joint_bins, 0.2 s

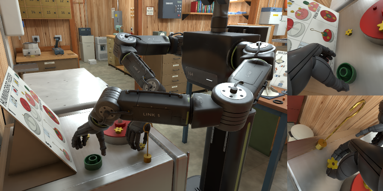R joints 95 7 -116 104 47 -58 92, 465 92 25, 0 0 -100, 91 42 0, 27, tips 13 19 104, 18 59 105, 3 59 105, -11 55 102, -23 56 91. L joints 74 28 -75 68 90 -58 -27, 632 85 63, -1 0 -100, -50 87 0, 74, tips 13 4 104, 17 -83 106, 3 -83 106, -11 -83 102, -23 -83 88. Torso joints 706. Base. Camera 757 639 443, -45 -82 -35, -88 48 1

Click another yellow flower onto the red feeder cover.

144 150 131 142 143 142 100 39 128 128 128 128 127 128 128 127 128 128 127 128 128 128 128 128 128 128 128 128 128 128 235 128 128 128 128 128 128 128 128 128 128 128 128 128 128 128 128 128 128 128
